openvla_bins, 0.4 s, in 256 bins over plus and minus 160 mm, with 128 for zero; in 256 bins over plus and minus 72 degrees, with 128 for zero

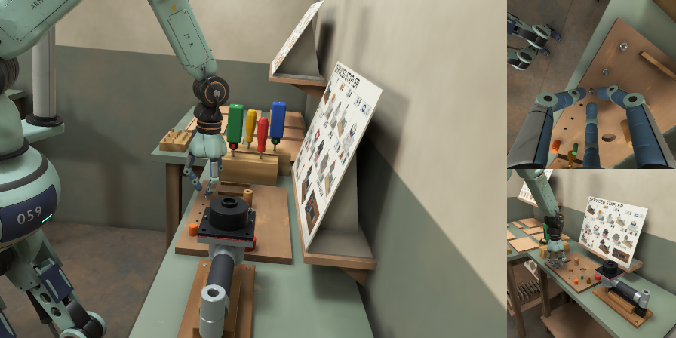R -122 46 998, -9 93 37, 100 10 0, 20, tips 0 -18 146, 16 9 146, -15 9 146. Base. Camera 466, 8 -93 -37

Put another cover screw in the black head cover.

127 138 132 128 128 128 36 128 128 128 128 128 128 128 128 128 128 128 128
